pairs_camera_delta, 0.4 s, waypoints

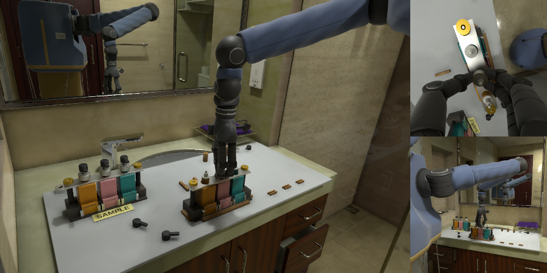R 49 106 845, -6 94 34, 23 34 -91, 20, tips 0 -21 175, 15 20 177, -15 21 177. Base. Camera 1348, 6 -93 -37

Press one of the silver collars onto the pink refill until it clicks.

position x=+1 y=-1 z=+0 rotation rx=-0.1 ry=+0.5 rz=+0.2 grip=-15 thumb thumb_x=+0 thumb_y=+27 thumb_z=-13 index index_x=+0 index_y=-23 index_z=-9 middle middle_x=+0 middle_y=-23 middle_z=-9 | base forward=+0 left=+0 turn_left=+0.0
